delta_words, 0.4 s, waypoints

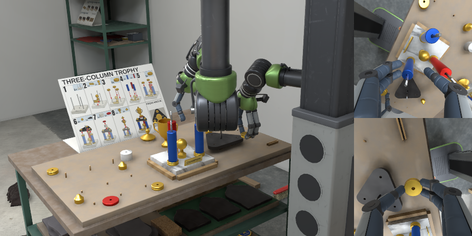R 220 543 1414, 0 100 0, 42 0 -91, 29, tips 0 -24 144, 12 22 146, -12 21 146. L 27 451 1326, 1 100 -4, -86 3 51, 45, tips 0 31 145, 12 -31 147, -12 -30 147. Base. Camera 638, -1 32 95, 100 4 0

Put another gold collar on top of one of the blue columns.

R left 122 up 110 near 50 tipaway 0 close 15t500511497i500491498m500490497 L left 154 down 17 away 15 ccw 1 open 1t500500500i500500500m500500500 B500500500
